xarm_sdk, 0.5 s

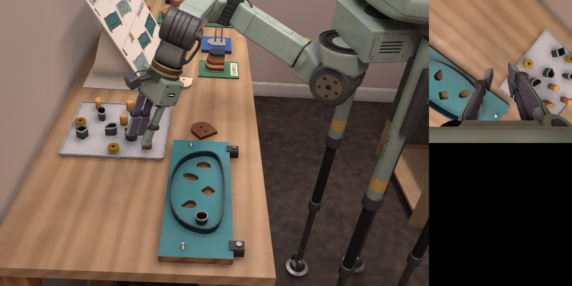R 728 134 104, 35 10 -93, 47 -88 8, 29. Base. Camera 740 935 687, -17 -78 -60, -98 17 6
arm.set_servo_cartesian([728.1, 134.0, 104.4, 175.1, -20.7, 30.0])
arm.set_gripper_position(208)
base.move(0.0, 0.0, 0.0)

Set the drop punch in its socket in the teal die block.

arm.set_servo_cartesian([788.5, 13.4, 90.0, 178.6, -4.1, 25.5])
base.move(-0.2, -0.1, 0.0)
